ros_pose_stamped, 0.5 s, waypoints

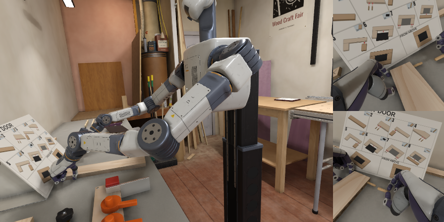R 673 -233 38, 13 43 -89, 99 0 15, 0, tips 18 35 106, 19 54 108, 7 44 64, -10 43 57, -22 41 52. L 689 -54 15, -2 -34 -94, -100 6 0, 18, tips 15 -23 124, 15 -70 125, 7 -43 74, -10 -40 66, -22 -39 60. Base. Camera 428 682 386, -24 -95 -18, -96 26 -8
right_pose: {position: {x: 0.6727, y: -0.2331, z: 0.0378}, orientation: {x: -0.677, y: -0.698, z: -0.208, w: 0.106}}
right_gripper: {position: 0.0000}
right_thumb: {thumb_x: 0.0178, thumb_y: 0.0353, thumb_z: 0.1062}
right_index: {index_x: 0.0189, index_y: 0.0535, index_z: 0.1078}
right_middle: {middle_x: 0.0067, middle_y: 0.0445, middle_z: 0.0645}
right_ring: {ring_x: -0.0104, ring_y: 0.0426, ring_z: 0.0571}
right_little: {little_x: -0.0218, little_y: 0.0409, little_z: 0.0524}
left_pose: {position: {x: 0.6890, y: -0.0541, z: 0.0152}, orientation: {x: 0.675, y: -0.717, z: 0.119, w: 0.127}}
left_gripper: {position: 0.0184}
left_thumb: {thumb_x: 0.0153, thumb_y: -0.0232, thumb_z: 0.1244}
left_index: {index_x: 0.0151, index_y: -0.0699, index_z: 0.1252}
left_middle: {middle_x: 0.0065, middle_y: -0.0433, middle_z: 0.0739}
left_ring: {ring_x: -0.0098, ring_y: -0.0400, ring_z: 0.0659}
left_little: {little_x: -0.0216, little_y: -0.0390, little_z: 0.0596}
base: {forward: 0.0000, left: 0.0000, turn_left: 0.000}

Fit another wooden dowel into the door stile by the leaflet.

right_pose: {position: {x: 0.6649, y: -0.1990, z: 0.0025}, orientation: {x: -0.678, y: -0.669, z: -0.258, w: 0.163}}
right_thumb: {thumb_x: 0.0179, thumb_y: 0.0388, thumb_z: 0.1046}
right_index: {index_x: 0.0200, index_y: 0.0505, index_z: 0.1062}
right_middle: {middle_x: 0.0067, middle_y: 0.0445, middle_z: 0.0644}
right_ring: {ring_x: -0.0106, ring_y: 0.0429, ring_z: 0.0569}
right_little: {little_x: -0.0214, little_y: 0.0408, little_z: 0.0524}
left_pose: {position: {x: 0.6891, y: -0.0540, z: 0.0151}, orientation: {x: 0.675, y: -0.717, z: 0.119, w: 0.126}}
left_thumb: {thumb_x: 0.0152, thumb_y: -0.0231, thumb_z: 0.1244}
left_index: {index_x: 0.0150, index_y: -0.0700, index_z: 0.1251}
left_middle: {middle_x: 0.0065, middle_y: -0.0437, middle_z: 0.0739}
left_ring: {ring_x: -0.0099, ring_y: -0.0404, ring_z: 0.0660}
left_little: {little_x: -0.0210, little_y: -0.0390, little_z: 0.0595}
base: {forward: 0.0000, left: -0.0001, turn_left: 0.000}
